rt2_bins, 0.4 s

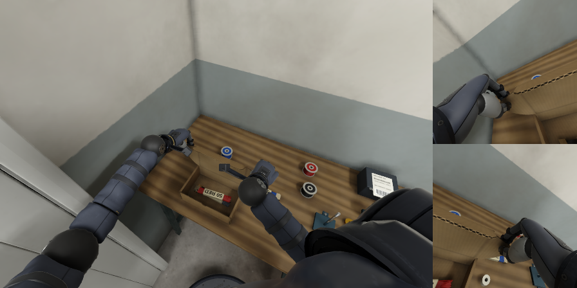R 393 -316 184, 22 -14 -97, 47 -85 23, 0, tips 15 39 123, 23 52 125, 6 54 125, -10 40 63, -21 40 57. L 624 -133 185, 10 -24 -97, -72 65 -24, 0, tips 15 -39 124, 24 -51 126, 6 -54 125, -10 -41 64, -21 -39 58. Base. Head -24 50. Camera 121 -32 802, 59 -26 -77, -41 -91 0

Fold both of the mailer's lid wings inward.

0 120 118 128 128 128 132 255 128 127 129 128 127 128 128 127 128 128 128 125 128 129 126 117 122 128 128 128 133 255 128 128 128 128 129 127 128 128 128 128 128 125 129 128 126 128 128 128 128 128
